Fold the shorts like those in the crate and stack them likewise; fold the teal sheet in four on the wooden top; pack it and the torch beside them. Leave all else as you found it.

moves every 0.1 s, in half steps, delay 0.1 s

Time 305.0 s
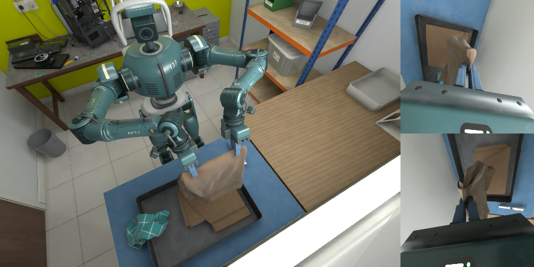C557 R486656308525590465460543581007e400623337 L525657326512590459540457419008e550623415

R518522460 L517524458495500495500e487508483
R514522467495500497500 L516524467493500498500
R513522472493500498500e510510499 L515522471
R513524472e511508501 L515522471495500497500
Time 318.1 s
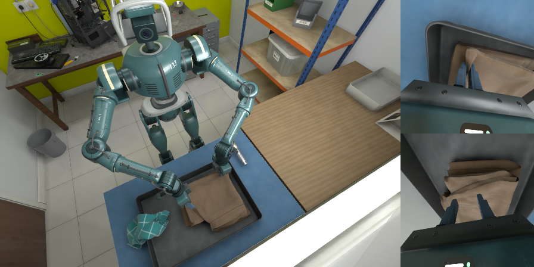C557 R477724297535592480458534584048e389657335 L514741340499599484543486411007e548662412

R511510420491496484504
R516514423493496483500
R516514423494496485504
R515514427492494486500
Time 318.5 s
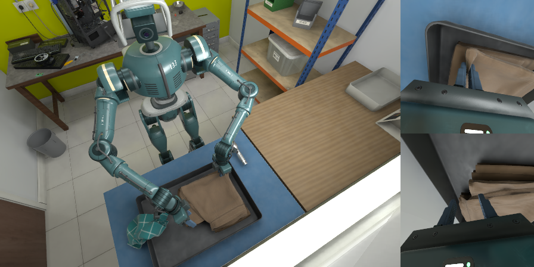C557 R479725280546585476461544581055e393662337 L514741340500599484543486411007e548662412

R514512432492494486500
R510510452495498491500
R505506480499500496500
hold
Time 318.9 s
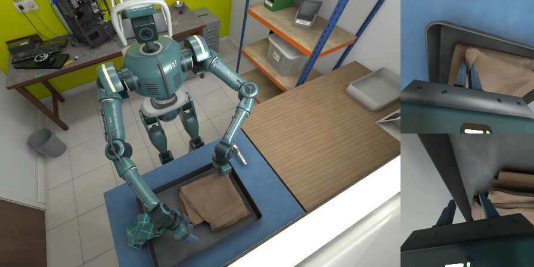C557 R482728268554581475462550578056e406666340 L514742340499599484543486411007e548662412

hold
hold
hold
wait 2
R509512504500500500460
